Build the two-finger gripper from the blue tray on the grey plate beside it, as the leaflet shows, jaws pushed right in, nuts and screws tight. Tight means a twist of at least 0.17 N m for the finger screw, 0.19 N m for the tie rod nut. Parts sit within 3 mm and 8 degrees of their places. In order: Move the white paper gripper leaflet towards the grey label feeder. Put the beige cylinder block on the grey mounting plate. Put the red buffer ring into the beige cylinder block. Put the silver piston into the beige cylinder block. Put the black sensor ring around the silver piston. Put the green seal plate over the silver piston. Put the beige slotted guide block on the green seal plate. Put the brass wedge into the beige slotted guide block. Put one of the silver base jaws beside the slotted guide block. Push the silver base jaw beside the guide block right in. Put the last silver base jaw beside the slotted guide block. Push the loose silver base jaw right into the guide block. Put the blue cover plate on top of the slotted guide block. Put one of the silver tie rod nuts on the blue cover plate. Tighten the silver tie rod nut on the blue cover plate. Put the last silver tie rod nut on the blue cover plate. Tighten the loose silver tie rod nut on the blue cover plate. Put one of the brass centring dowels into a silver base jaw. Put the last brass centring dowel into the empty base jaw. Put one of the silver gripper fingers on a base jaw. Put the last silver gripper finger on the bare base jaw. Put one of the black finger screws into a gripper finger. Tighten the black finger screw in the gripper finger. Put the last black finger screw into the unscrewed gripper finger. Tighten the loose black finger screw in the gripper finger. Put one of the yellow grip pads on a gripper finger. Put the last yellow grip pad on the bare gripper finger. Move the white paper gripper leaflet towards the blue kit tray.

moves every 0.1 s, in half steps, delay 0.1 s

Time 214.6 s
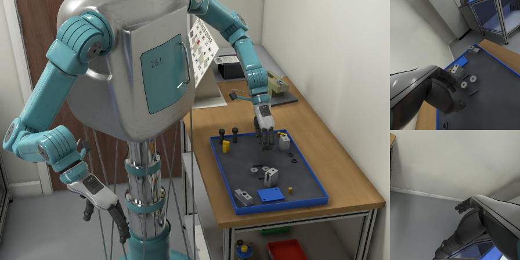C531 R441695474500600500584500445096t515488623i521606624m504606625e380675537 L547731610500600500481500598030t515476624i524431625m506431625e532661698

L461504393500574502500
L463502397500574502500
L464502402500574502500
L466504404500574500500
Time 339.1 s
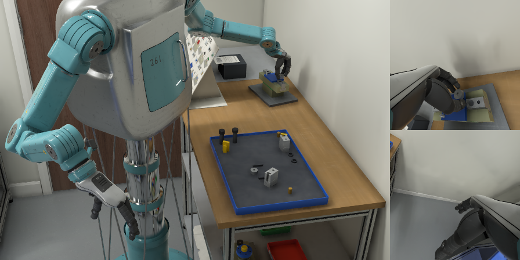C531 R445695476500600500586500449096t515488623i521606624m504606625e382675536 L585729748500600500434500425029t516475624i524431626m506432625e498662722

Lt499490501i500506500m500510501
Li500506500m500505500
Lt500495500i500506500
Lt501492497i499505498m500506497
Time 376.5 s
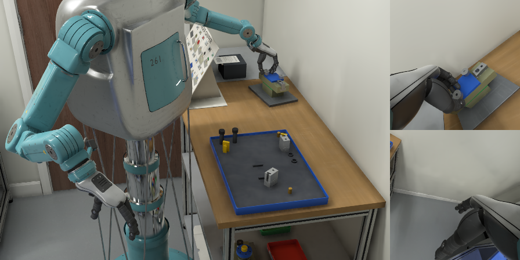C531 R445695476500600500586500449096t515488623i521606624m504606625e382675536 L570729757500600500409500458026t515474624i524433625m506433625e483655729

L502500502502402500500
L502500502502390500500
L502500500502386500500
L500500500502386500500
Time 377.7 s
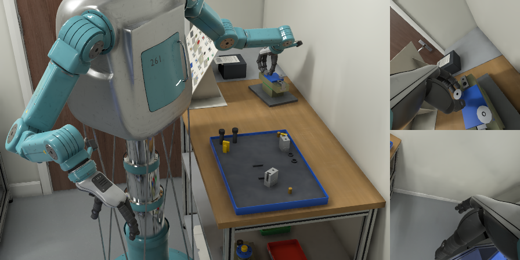C531 R445695476500600500586500449096t515488623i521606624m504606625e382675536 L571728757500600501556500417028t515474624i524432625m506432625e519667705

Le498494510
Le497490518
Le497488518
hold
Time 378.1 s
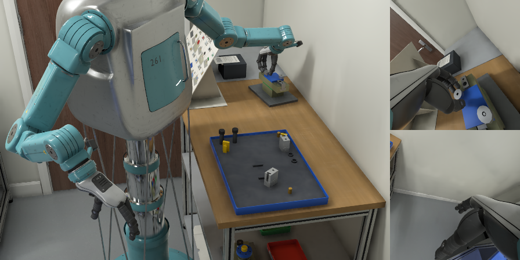C531 R445695476500600500586500449096t515488623i521606624m504606625e382675536 L571728757500600501556501417028t515474624i524432625m506432625e519665707

hold
hold
L500502500498502500500t500496500i500505500m500504500
L500502500498506500500
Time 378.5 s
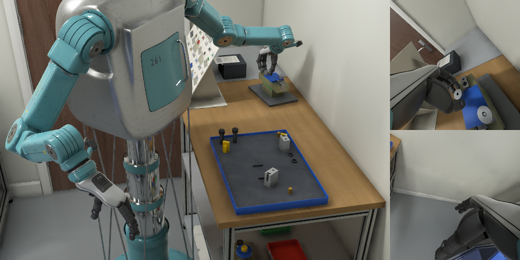C531 R445695476500600500586500449096t515488623i521606624m504606625e382675536 L571728757500600500555500417026t515474624i524433625m506433625e519665708

L500500498500516500500t500496500i500505500m500504500
L500500498500532500500t500499500i500501500m500501500
L500500500500564500500t501488497i499506498m500505498
L500500500500592500500t502475491i498514496m500512495e397508549
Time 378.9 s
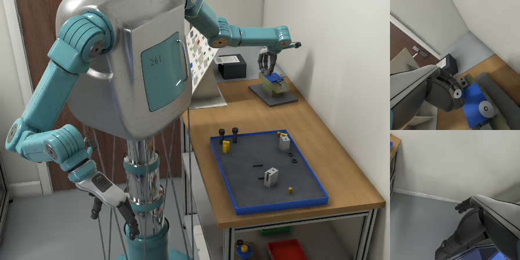C531 R445695476500600500586500449096t515488623i521606624m504606625e382675536 L571729757500600500532500405019t516470624i524436625m506436625e510668711

L500500500498608500500t504466484i497518493m499517492
L500500500498612500500
L500500502498612498500t503469486i497517494m500517493
L500500502498610498500t502471487m501515493e432444554
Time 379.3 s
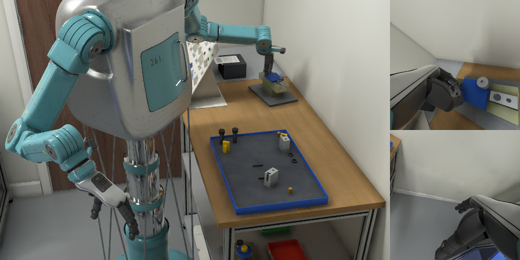C531 R445695476500600500586500449096t515488623i521606624m504606625e382675536 L570729757499600500454499411015t516467623i525438625m505437624e489664722

L500500502500598498500t502473489i497515495m501514494
L500500500498584500500t501477491i497512496m500512495
L500500500498574500500t500481493i497510496m500510496
L500500500500564500500t500485495i497508497m501508497
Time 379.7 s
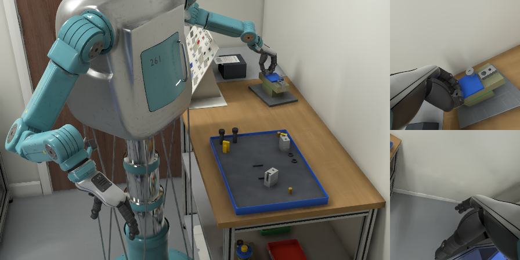C531 R445695476500600500586500449096t515488623i521606624m504606625e382675536 L570729757499600500410499457015t515468624i525438625m505437625e485650732

L502500502500552500500t501487496i498507498m501507498e520472512
L502500502500548500500t501487496
L500500502498548500500t500485495m500508497
L500500502498554500500t500483495i498508498
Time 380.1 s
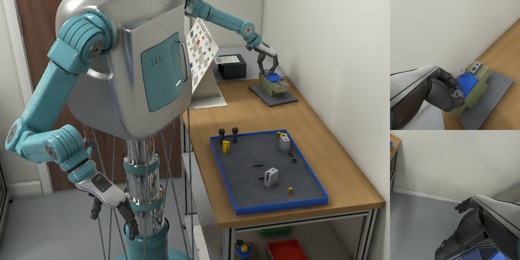C531 R445695476500600500586500449096t515488623i521606624m504606625e382675536 L570729757499600500400499492017t516469624i524437625m506437625e488648732

L502502502500564500500t500483494i498509497m500509496
L502502500500572500500t500482494i498510497
L502500500500560500500
L502500500498532500500t499481494
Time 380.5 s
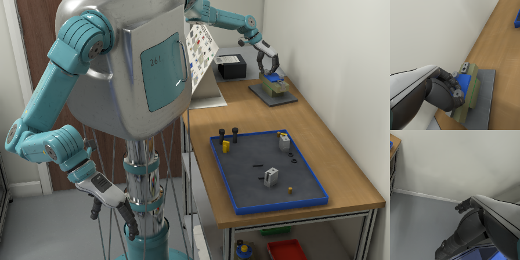C531 R445695476500600500586500449096t515488623i521606624m504606625e382675536 L570729757500600500407500537016t517469624i524438625m506437625e499653728

hold
hold
hold
L502500498500486500500t499486496i498507498m500506498
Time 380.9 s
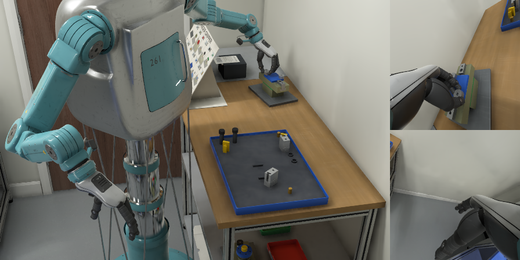C531 R445695476500600500586500449096t515488623i521606624m504606625e382675536 L570729757500600500409500541016t517469624i524438625m506437625e502653727

L502500498500470500500t500495499i499502500m500502500
L500500500500456500500t501500500i500499500m500499500
L500502500500446502500t501501500i500499500m500499500
L500502500500442500500t501501500i500498500m500498500
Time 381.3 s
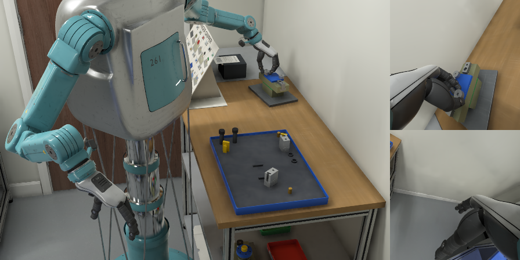C531 R445695476500600500586500449096t515488623i521606624m504606625e382675536 L570729758499600500401499513020t516471625i524436626m506436625e491652730

L500500498500442500500t501502500i500498500m500497500
L499500496500446500500t501503500i500497500m500497500e484464519
L501500494498450498500e483494505
L501500496498450498500t499502500i500498500e480528490
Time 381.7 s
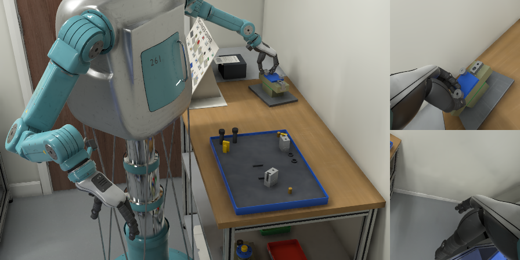C531 R445695476500600500586500449096t515488623i521606624m504606625e382675536 L570729757499600500403499474026t517474625i524433626m506433625e486647733

L500500500500448500500
L500500502500432500500
L502500502502410500500
L502500502502394500500m500499500
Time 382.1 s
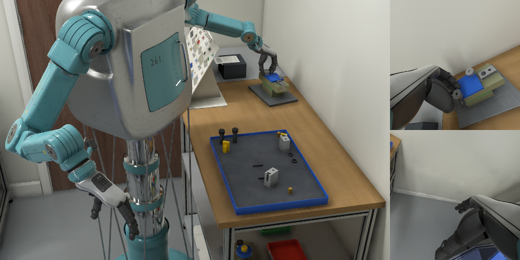C531 R445695476500600500586500449096t515488623i521606624m504606625e382675536 L570729757500600499427499431027t516474625i524432626m506432625e484659726

L502498500502388500500i499500500
L502500500502388500500t499500500
L502502500502388502500e602524449
L500502498500388502500
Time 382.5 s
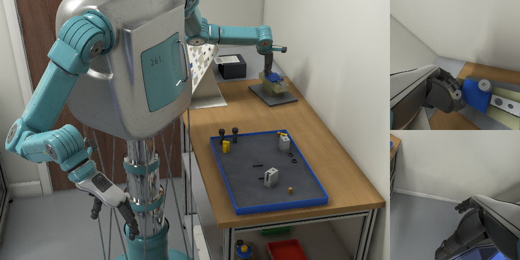C531 R445695476500600500586500449096t515488623i521606624m504606625e382675536 L571729757501600499500499400028t515475625i524432626m506432625e500669715

L502500500500390502500
L500500498502414502500
L498498498502458502500
L498500500500488502500
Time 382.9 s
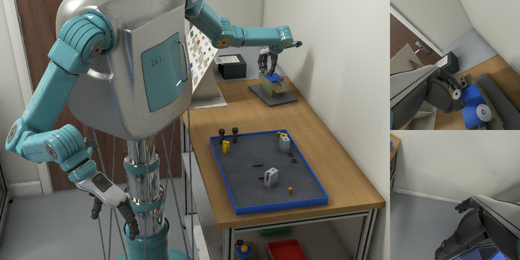C531 R445695476500600500586500449096t515488623i521606624m504606625e382675536 L571729757501600500554500416028t515475625i523432626m506431625e517666708

hold
L500500500
Lt500497500i500504500m500502500
L498500500500504500500t500494500i500506500m500505500
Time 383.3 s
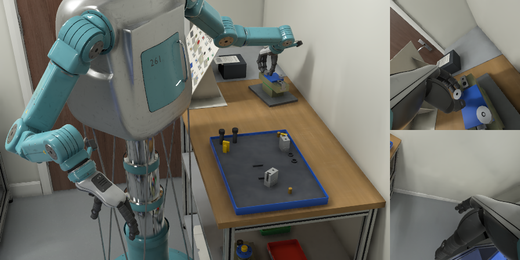C531 R445695476500600500586500449096t515488623i521606624m504606625e382675536 L571729757500600500556500417027t515474625i523433626m506432625e519665707

L498498500500508500500
L500500500500518500500i500502499m500505500
L500500498500532500500t501490497i499507498m500504498
L500500500500562500500t502480493i499511496m499508496
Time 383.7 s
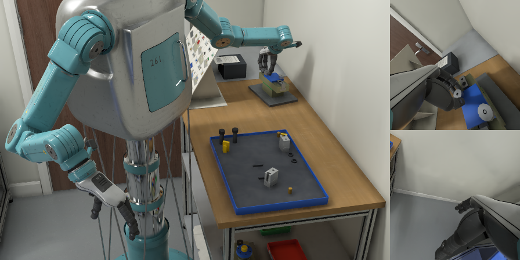C531 R445695476500600500586500449096t515488623i521606624m504606625e382675536 L571729757500600500544500410019t516470625i524436626m506436625e514668708

L500500500500592500500t501482494e397510545
L498500500500608500500i498511497m500508497
L498500500498612500500t501481494i498511497m500508497
L500500500498612500500t501479492i498513496m500509496
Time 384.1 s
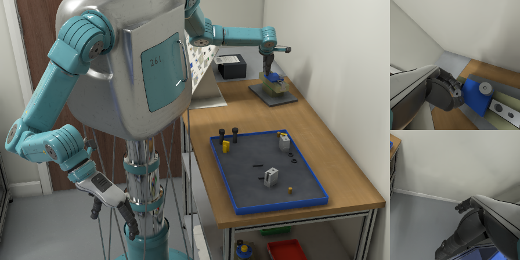C531 R445695476500600500586500449096t515488623i521606624m504606625e382675536 L570729757499600500473500404016t516468624i524437625m506436625e493667718

L500500500498610500500t501478492m500510496e434444556
L500500502498598498500t501480493i498512496m500509497
L500500500498584498500t501482494i498511497
L500500500498576500500t501484494i498510497m500508497
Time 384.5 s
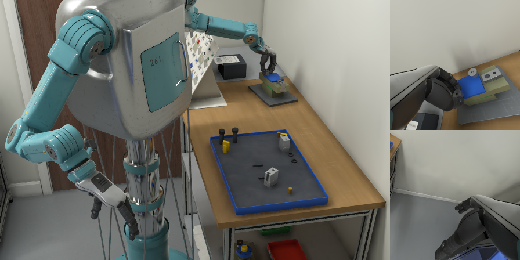C531 R445695476500600500586500449096t515488623i521606624m504606625e382675536 L570729757500600500416500445016t515468624i525438625m506436625e483655729

L500500500500566500500t501485495i498509497m500507497
L500500502500554500500t502487496m500506498
L500500502500550500500t502489497i498506498m500505498
L502500502500550500500t501491498m500504499
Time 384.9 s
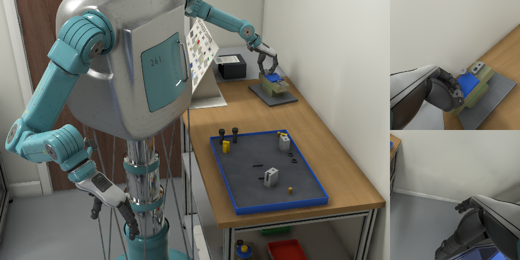C531 R445695476500600500586500449096t515488623i521606624m504606625e382675536 L570729757499600500401499485017t516469624i524437625m506437625e487646733

L502500502498558500500t500489497
L500500500500568500500t500486496i499508498m500505498
L500502500500572500500t500485495i499509497
L502500500498554500500t499486495
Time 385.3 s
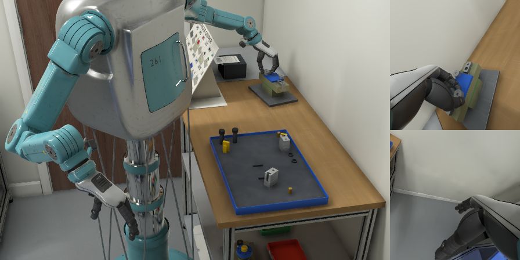C531 R445695476500600500586500449096t515488623i521606624m504606625e382675536 L570729757500600501405500531017t516469624i524437626m506437625e496653729

hold
L500498498500506500500t499485495m500505498
Lt500481494i498510497m500506498
Lt500480493i498511497m500507497
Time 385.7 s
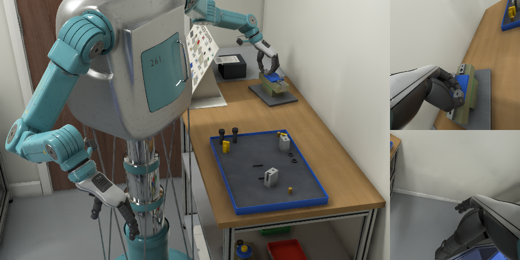C531 R445695476500600500586500449096t515488623i521606624m504606625e382675536 L570729757500600500409500541016t516469624i524438625m506437625e501653727

L502500500500496502500t500488496i499506498m500504498
L502500500500484502500t500498499i500501499m500501499
L500500500500470500500t500501500i500499500m500499500
L500498500500456500500t500501500i500498500m500498500e445484520
